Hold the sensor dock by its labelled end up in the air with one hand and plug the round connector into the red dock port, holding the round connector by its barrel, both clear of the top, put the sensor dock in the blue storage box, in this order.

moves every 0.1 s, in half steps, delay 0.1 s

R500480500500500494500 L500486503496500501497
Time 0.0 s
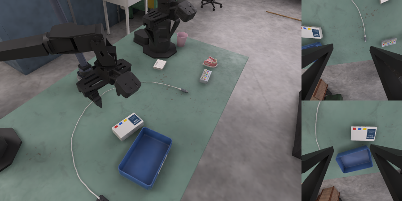C549 R469603342499600500568501573066 L510586398500600501568499573066

R503496503500490497500 L505498506492498497500
R508518509500474500500 L515514514487496490492
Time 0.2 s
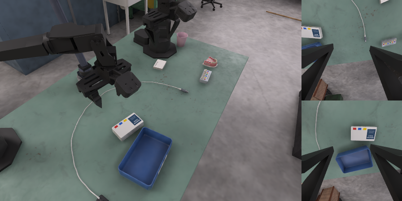C549 R469603342499600500567501574066 L510586398500600501568499573063

R514540517500454500500 L524542522480490480500
R521558521501438502500 L532564528472488471495
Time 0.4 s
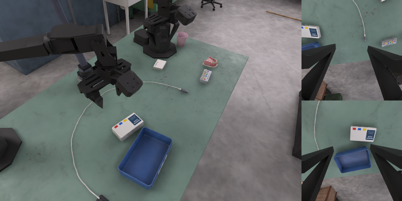C549 R469606343499600500559501581066 L512591398504600499566498575057

R525562526502428499500 L538586528469486466500
R526562528502424499500 L542600527467486465495
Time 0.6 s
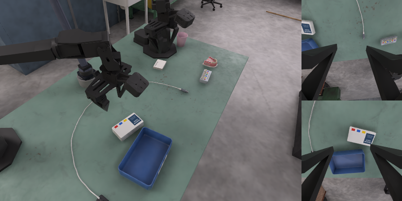C549 R471611344498600499542501591066 L515599400514599494562496578052

R528558529502424499500 L543606529466486463500
R530556529502424496500 L545608528464488465495
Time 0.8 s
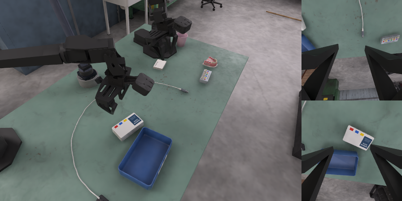C549 R473616346498600499522501598066 L518609402524596488558496581047

R532552528502424496500 L545614528467490465500
R538548528502422493500 L545622525470490465497
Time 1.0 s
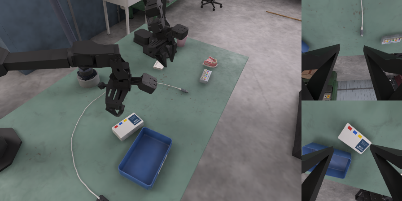C549 R475621348498600499500501600066 L522619405534592482554497584042

R539548527502422493500 L545622519474492470500
R539548527502422493500 L546616511481494474500
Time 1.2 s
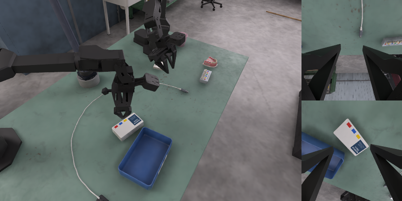C549 R478626350499600500478500598066 L526628406543587476550499587039

R536546527502426496500 L544600502487498482500
R533546527502428496500 L537574494
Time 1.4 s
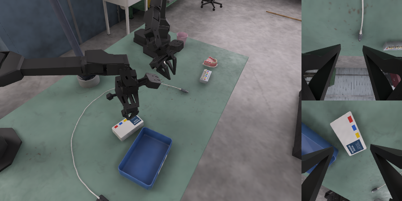C549 R480631352499600500458500591066 L529637407549583473548500588039

R528538523502438496500 L529546494
R525528520502452496500 L517524496
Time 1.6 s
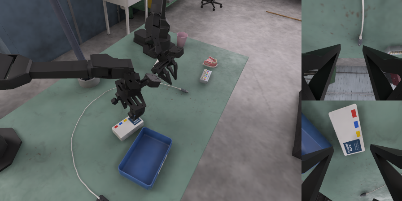C549 R482635354499600500441500581066 L532642406550582472548500587039

R520514514500468494500
hold
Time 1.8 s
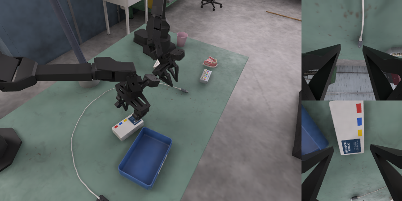C549 R483638355499600500433499574066 L532643406550582472549500587039

L503502500
hold
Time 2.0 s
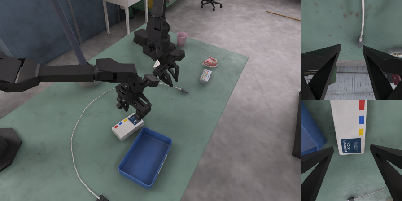C549 R483639355499600499431500572066 L532643406550582472549500587039

hold
R510488505 L506500500500500500495
R507500505500502494500 L517506496500496503500
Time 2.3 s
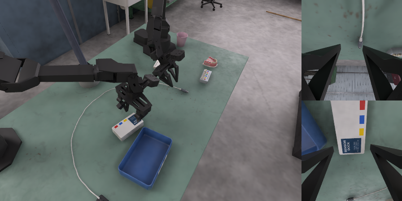C549 R483639355499600499431500572066 L532643406550582472549500587039

R507514505499504496500 L530512492501492504490
R505526506499504496500 L543522492502486506500
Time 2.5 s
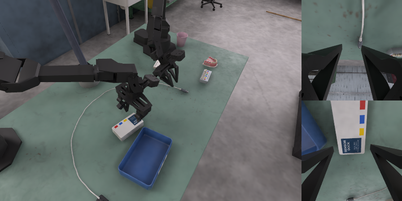C549 R484639355500600499431500572066 L534644406550582473548500588030

R504530505 L550526491502484506497
R504520505499502496500 L552530490501486504500
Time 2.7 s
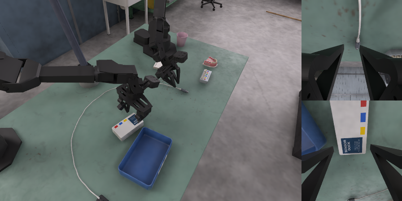C549 R484642355500600499432501573066 L537646406549584476545499589025

L549530490500488503500
L535522488
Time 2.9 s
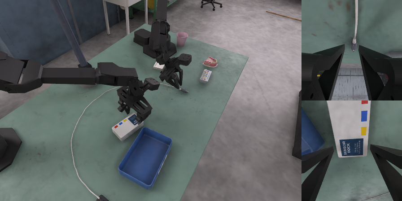C549 R484644355501600499432502574066 L541649406549584479541498591025

hold
hold
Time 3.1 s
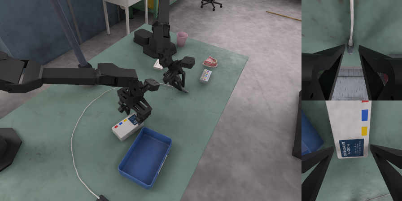C549 R484645355501600499433502574066 L543652407549585481539498592025

L505494488497500500500
L502492487
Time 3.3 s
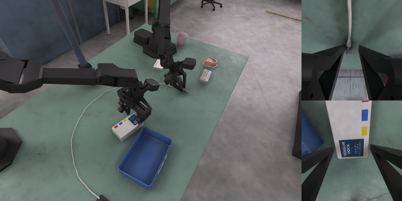C549 R484645355501600499433502574066 L544652407549585481539498592025

hold
R503490503 L502492487497500500496
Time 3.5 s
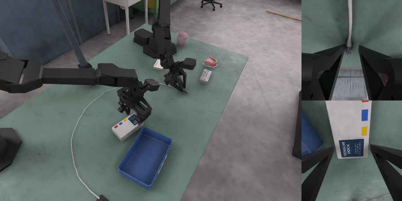C549 R484645355501600499433502574066 L544652406549585481539498592025

R507488508502498496500 L501488483494502500500
R512488511503498495500 L502486477492502499500
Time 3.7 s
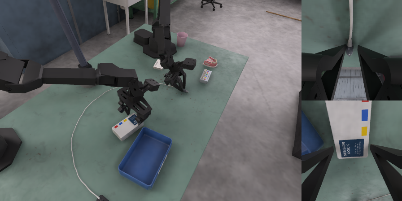C549 R484645356501600498433502574066 L544652406549585481539498592021

R509504511 L502486477
R505520509503498497500 L502488480493502498500
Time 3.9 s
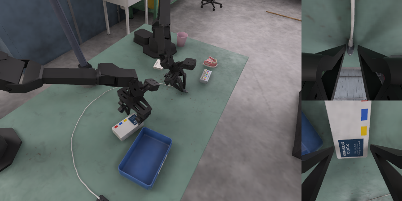C549 R485645356501600499432502574066 L544652405549585479540499592021

R501520507502498499500 L502494487
L500500494
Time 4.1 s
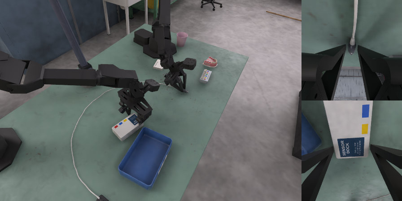C549 R485648356502600499432502573066 L544652405550584479540500592021

R501502504 L500506500500500500500
L500510506
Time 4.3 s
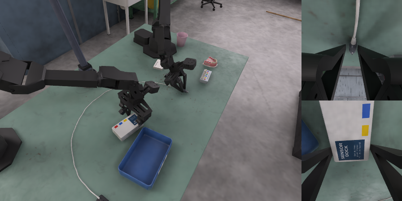C549 R485649356501600499432501573066 L544652404550584478540500592021

L499510508
hold
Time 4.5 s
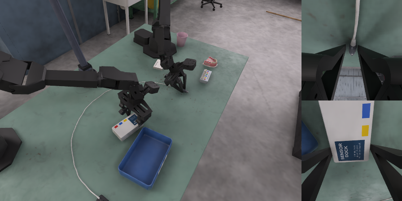C549 R485649356501600499432501573066 L544652405550584478540500592021

hold
R503492503500500497460 L500506506503500500479
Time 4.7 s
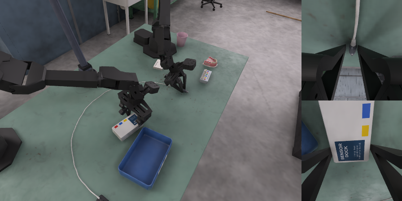C549 R485649356501600499432501573066 L544652405550584478540500592020

R503490503500500497460 L501504504
R503490503500500497460 L502504506503500500500
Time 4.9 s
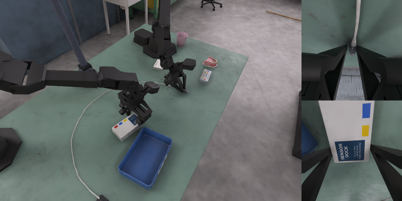C549 R485649356501600499432501573062 L544652404550584478540500592012

R503490503502500499490 L502504506
R503490503502500499490
R503490503502500499490
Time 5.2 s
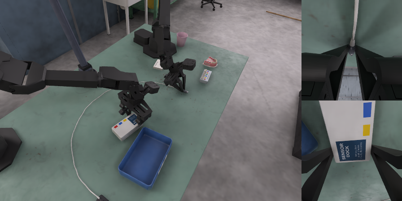C549 R485649356501600499432501573061 L544652404550584478540500592012

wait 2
R508440503502500493500 L502466496497500500500
R513392502504502486500 L501426486494502500500
R513350494505512485500 L489388472496512501500
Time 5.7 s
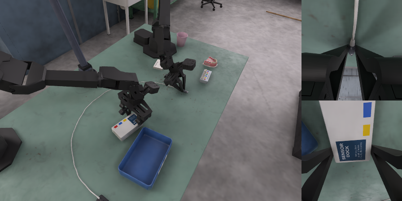C549 R484648356500600499432501573061 L544652405550584479541499591012

R513324484507526484500 L474360454495524504500
R510334468507544484500 L453376445501540507500
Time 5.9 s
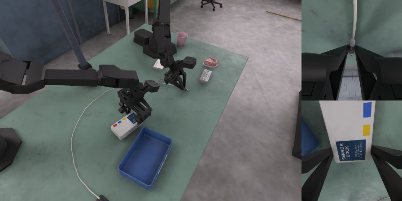C549 R484642356500600499434501575061 L543645404549585479544497590012

R505368456507558486500 L435406440505552512500
R498406449507566489500 L426444435508560512500
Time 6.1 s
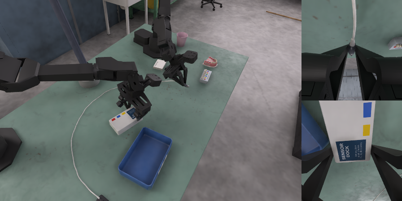C549 R484634354501600500444501583061 L540638400544586476554495584012

R494430444505570490500 L422468430509564513500
R492440444503570492500 L423478429506566510500
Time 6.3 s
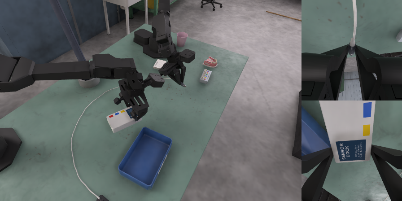C549 R484631350501600500460500592061 L534635396537589473568494573012

R493442443505570490500 L423486429506568510500
R499440443505570490500 L423484429502568509500
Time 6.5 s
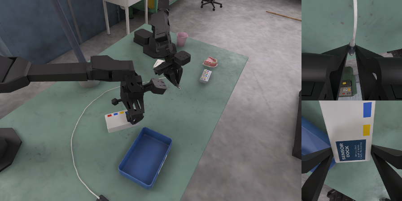C549 R483631345500600500479500598061 L528634391529591470581494558012

R503438442505570488500 L424480430499568508500
R501438443505572488500 L423478432495568507500
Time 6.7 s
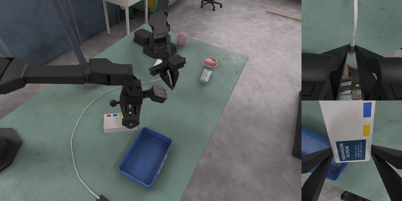C549 R483630341500600500499500600061 L523634387521592467591494542012

R500440445504572489500 L424478433492568507500
R497438444504572489500 L424476433488568505500
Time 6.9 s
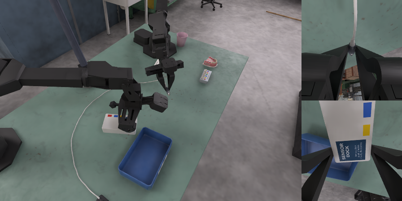C549 R483629337500600501519499598061 L517633382512593465597496523012

R496438446504570489500 L426476432485568505500
R495440449504564489500 L424476430484568503500
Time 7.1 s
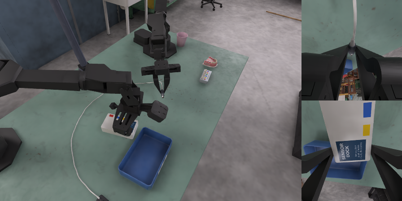C549 R483629332500600501538499592061 L512633378504592462600497504012

R497442453502558490500 L423476429481566503500
R500444463502546490500 L422476430479566503500
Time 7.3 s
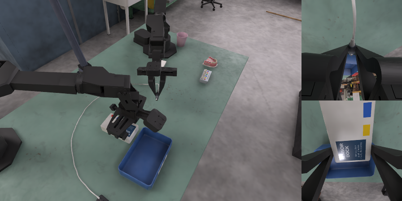C549 R482628328500600501554499584061 L506632373496591459599497484012

R499444472502534490500 L420476429476564502500
L420474429472564501500
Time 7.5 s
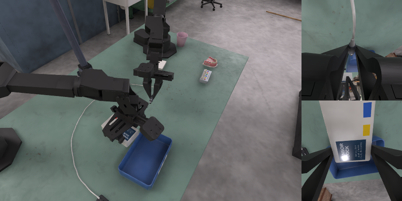C549 R482628326499600501565499576061 L500631368488589457594496466012

L419474427470562499500
L416476424473552499500
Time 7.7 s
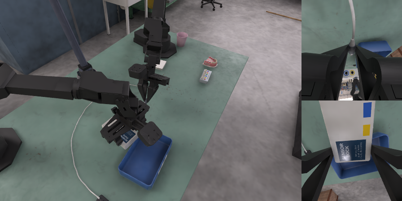C549 R482628324499600501568500573061 L494631364480587454586493450012

L417480421477540501500
L426482429486526502500
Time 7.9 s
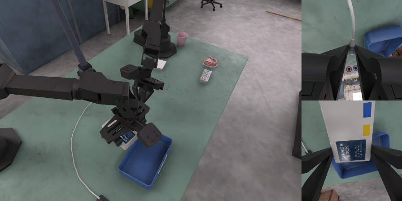C549 R482628324499600502568500573061 L489630358474584452578489438012

L442484445
L463482463
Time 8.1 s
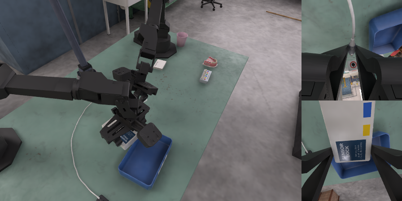C549 R482628324499600502568500573061 L483630353470582452573488433012

hold
hold
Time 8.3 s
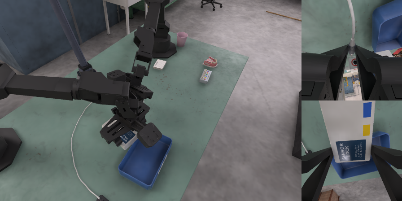C549 R482628324499600502568500573061 L481631351469582452572488432012

L494480490
hold
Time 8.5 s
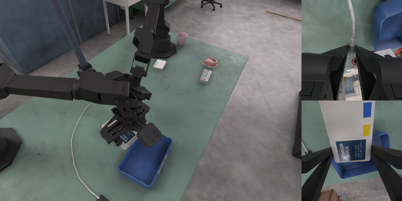C549 R482628324499600502568500573061 L480631350469582452572488432012

hold
L498476489497494505500
L500470484498490510500
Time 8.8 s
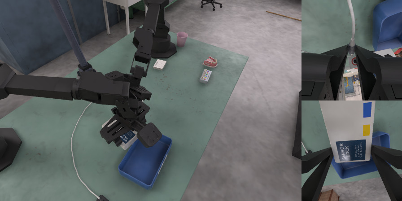C549 R482628324499600502568500573061 L480631350469582452572488432012

L502464480499486514500
L502462477500484516500
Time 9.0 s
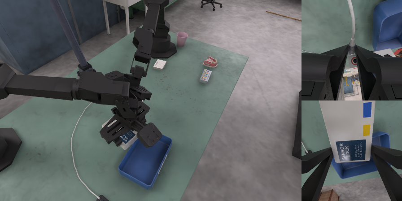C549 R482628324499600502568500573061 L480630350469582452574490434012

L499464477500486513500
L495468478501490510500
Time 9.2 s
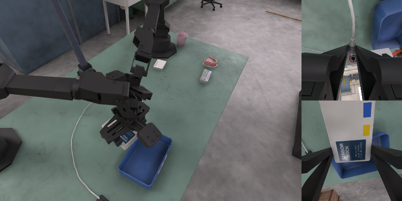C549 R482628324499600502568500573061 L480628349468581452578493437012

hold
hold
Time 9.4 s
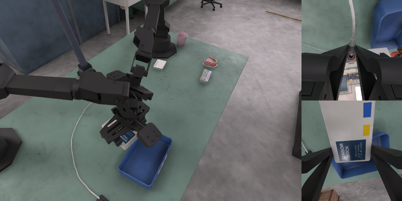C549 R482628324499600502568500573061 L480627348467581452579496439012

hold
hold
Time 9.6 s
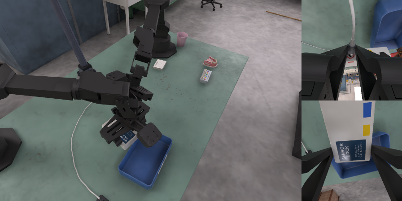C549 R482628324499600502569499573061 L479627347467581452579497439012

L490478488494500502500
L484478485493500504500
L483480486
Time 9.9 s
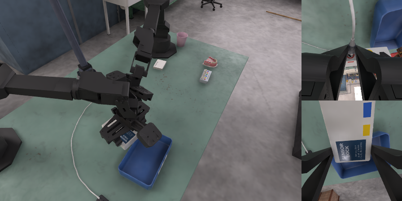C549 R482628324499600502569499573061 L479627347467581452579497439012

L483482486493500501500
L485480486
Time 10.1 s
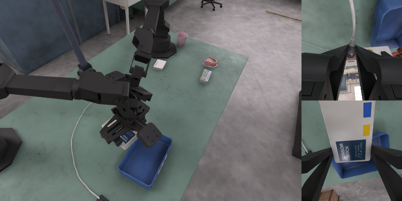C549 R482628324499600502569499573061 L478627347466581452579497439012

L485478486
hold
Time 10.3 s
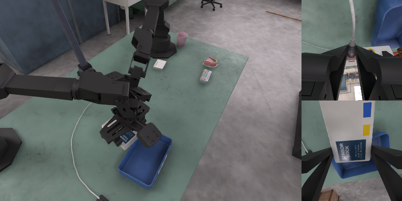C549 R481628324499600502568500573061 L478627346467581451580496439012

L487478490494502502500
hold
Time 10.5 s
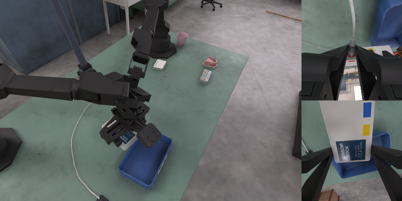C549 R481628324499600501568500573061 L478627346467581451580496440012

hold
hold
R505446512504506486500 L482474489491502502500
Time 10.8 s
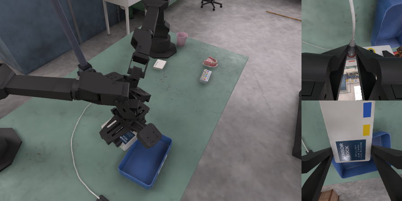C549 R481628324499600501568500573061 L478627346467581451579496439012

R507444520504508486500 L477468483489502502500
R508442525505510485500 L473466484
R509442532 L469466485490502503500
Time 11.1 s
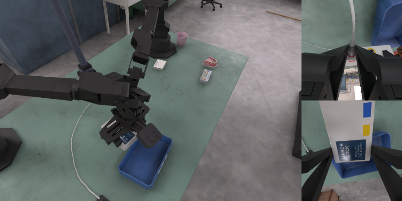C549 R481628323499600501568500573061 L477627345467581451579495439012

R510440539507512484500 L464464486
R511440543510512484500 L460462487
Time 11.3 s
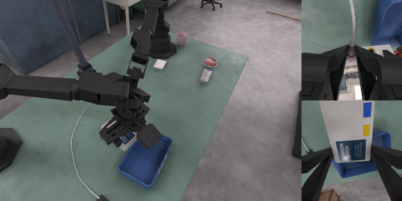C549 R481628323499600501568500573061 L477627345467581451579495439012

R510440549510514484500 L457460487490504506500
R512440553 L456458488
